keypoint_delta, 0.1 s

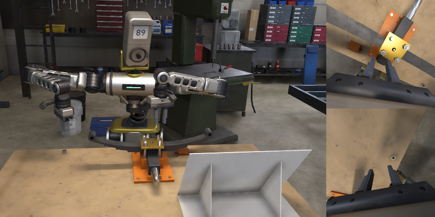R -431 578 1295, 0 100 0, -62 0 79, 40. L 4 515 1298, 0 100 0, -92 0 -40, 30. Base. Camera 720, 1 33 94, 100 -3 0

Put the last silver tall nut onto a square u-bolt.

R493518515515500518484500482 L553483513505500494498500508 B500500500
